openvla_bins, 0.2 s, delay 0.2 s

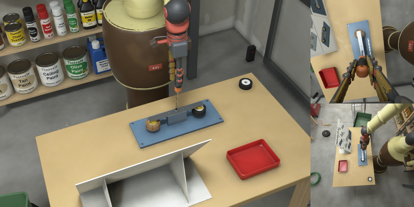R 80 -94 1412, 4 72 69, -23 -67 71, 30. Base. Camera 1166, -4 -71 -70

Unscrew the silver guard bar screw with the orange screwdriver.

127 128 129 126 66 71 40 128 128 128
